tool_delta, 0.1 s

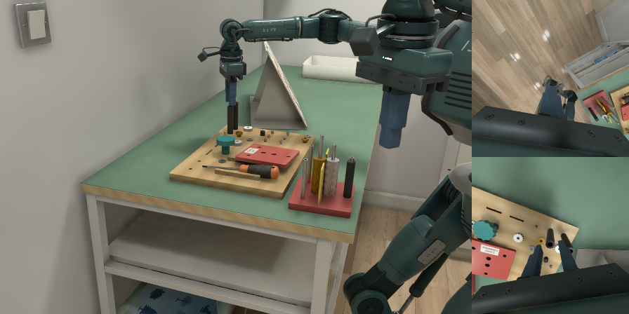R -11 380 1363, 0 100 0, -25 0 97, 31. L 207 207 565, 0 100 0, -45 0 89, 0. Base. Camera 1310, 1 39 92, 100 -1 0

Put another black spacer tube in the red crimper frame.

R500500523500500500500 L500500500500500500501 B500500500
